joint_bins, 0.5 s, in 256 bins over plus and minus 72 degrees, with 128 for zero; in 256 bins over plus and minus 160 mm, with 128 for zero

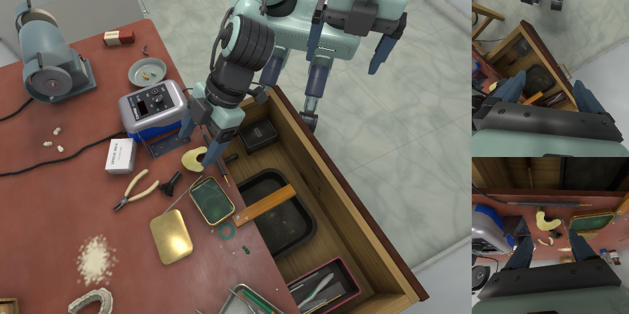R joints -26 53 -7 36 -47 71 57, 591 -105 871, 45 -33 -83, 54 84 -5, 71. L joints -26 30 -1 44 -23 104 18, 415 112 1002, 0 0 -100, 0 100 0, 94. Torso joints 166. Camera 803 75 1343, -40 -19 -90, -34 94 -4

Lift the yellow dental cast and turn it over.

132 133 127 129 128 121 131 193 128 128 128 128 128 128 128 255 128
